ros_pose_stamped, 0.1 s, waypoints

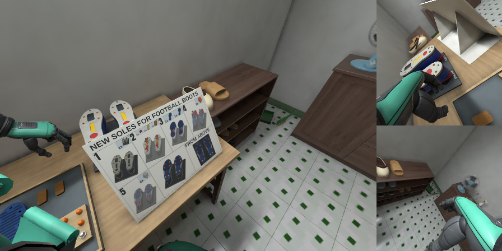R 480 -335 551, 0 0 -100, 100 0 0, 96, tips 15 -12 123, 21 106 124, 4 106 125, -13 107 122, -28 104 102. L 249 582 147, -6 4 -100, -82 56 7, 36, tips 15 -22 125, 24 -72 126, 6 -72 125, -10 -40 66, -21 -39 60. Base. Head 20 39. Camera 127 29 556, 66 27 -70, 34 -94 -4
right_pose: {position: {x: 0.4803, y: -0.3349, z: 0.5510}, orientation: {x: -0.706, y: -0.708, z: 0.001, w: 0.002}}
right_gripper: {position: 0.0960}
right_thumb: {thumb_x: 0.0149, thumb_y: -0.0120, thumb_z: 0.1231}
right_index: {index_x: 0.0211, index_y: 0.1056, index_z: 0.1242}
right_middle: {middle_x: 0.0040, middle_y: 0.1063, middle_z: 0.1253}
right_ring: {ring_x: -0.0125, ring_y: 0.1067, ring_z: 0.1216}
right_little: {little_x: -0.0281, little_y: 0.1044, little_z: 0.1022}
left_pose: {position: {x: 0.2490, y: 0.5820, z: 0.1475}, orientation: {x: 0.467, y: -0.883, z: -0.033, w: 0.015}}
left_gripper: {position: 0.0357}
left_thumb: {thumb_x: 0.0149, thumb_y: -0.0216, thumb_z: 0.1247}
left_index: {index_x: 0.0238, index_y: -0.0725, index_z: 0.1256}
left_middle: {middle_x: 0.0063, middle_y: -0.0722, middle_z: 0.1251}
left_ring: {ring_x: -0.0097, ring_y: -0.0402, ring_z: 0.0663}
left_little: {little_x: -0.0211, little_y: -0.0388, little_z: 0.0598}
base: {forward: 0.0000, left: 0.0000, turn_left: 0.000}
head: {pan: 0.349, tilt: 0.681}

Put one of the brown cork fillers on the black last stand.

right_pose: {position: {x: 0.4800, y: -0.3351, z: 0.5518}, orientation: {x: -0.707, y: -0.707, z: 0.000, w: 0.001}}
left_pose: {position: {x: 0.2092, y: 0.5844, z: 0.1180}, orientation: {x: 0.467, y: -0.884, z: -0.022, w: 0.013}}
left_gripper: {position: 0.0351}
left_thumb: {thumb_x: 0.0150, thumb_y: -0.0220, thumb_z: 0.1247}
left_index: {index_x: 0.0238, index_y: -0.0717, index_z: 0.1256}
left_middle: {middle_x: 0.0062, middle_y: -0.0714, middle_z: 0.1250}
left_ring: {ring_x: -0.0098, ring_y: -0.0407, ring_z: 0.0654}
left_little: {little_x: -0.0208, little_y: -0.0387, little_z: 0.0599}
base: {forward: -0.0003, left: 0.0002, turn_left: -0.001}
head: {pan: 0.344, tilt: 0.676}
